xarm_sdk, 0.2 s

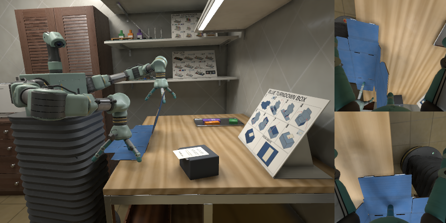R 453 -185 859, 2 -13 -99, -90 42 -7, 142, tips 0 -109 127, 96 55 129, -96 57 127. L 519 294 1032, 1 1 -100, 63 78 1, 142, tips 0 108 127, 95 -55 129, -96 -55 128. Base. Camera 827 -903 1218, -22 96 -20, 98 22 -4
right.set_servo_cartesian([453.1, -185.3, 858.9, -175.8, -6.4, -115.6])
right.set_gripper_position(850)
right.move_thumb(0.0, -108.9, 127.1)
right.move_index(96.0, 55.1, 128.8)
right.move_middle(-96.5, 56.6, 127.2)
left.set_servo_cartesian([519.0, 293.7, 1032.5, 179.5, 0.0, 140.8])
left.set_gripper_position(850)
left.move_thumb(0.0, 108.0, 127.5)
left.move_index(95.4, -55.1, 128.9)
left.move_middle(-96.3, -54.9, 128.2)
base.move(0.0, 0.0, 0.0)

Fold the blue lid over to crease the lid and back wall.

right.set_servo_cartesian([451.3, -186.5, 848.9, -174.1, -10.4, -116.0])
right.move_thumb(0.0, -109.2, 127.6)
right.move_index(95.9, 54.9, 128.9)
right.move_middle(-92.5, 52.6, 131.2)
left.set_servo_cartesian([462.7, 283.3, 1031.3, 179.8, -0.4, 137.3])
left.move_thumb(0.0, 108.8, 126.6)
left.move_index(95.5, -55.1, 128.9)
left.move_middle(-96.6, -55.7, 127.6)
base.move(-0.2, 0.1, 0.0)
